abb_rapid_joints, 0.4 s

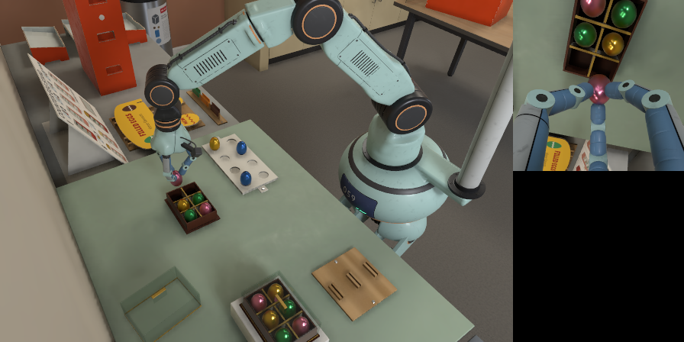R joints 23 32 80 4 58 -13, 512 -219 110, 0 0 -100, 98 -21 0, 17, tips 0 -15 146, 14 9 146, -15 8 146. Torso joints 214. Base. Camera 759 506 800, -42 -61 -68, -84 55 3
MoveAbsJ [22.7,32.2,80.4,4.3,58.1,-12.6], vmax, fine, tool0;
g_MoveTo 16.5;
Set_thumb [0.0,-15.2,146.0];
Set_index [14.3,8.6,145.8];
Set_middle [-14.9,8.0,145.6];
Set_torso [214.3];
Set_base [0.0,0.0,0.0];

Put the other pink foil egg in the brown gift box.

MoveAbsJ [22.2,33.3,80.0,4.6,57.0,-12.3], vmax, fine, tool0;
g_MoveTo 1.6;
Set_thumb [0.0,-7.2,142.5];
Set_index [5.3,1.6,140.8];
Set_middle [-4.9,4.0,140.6];
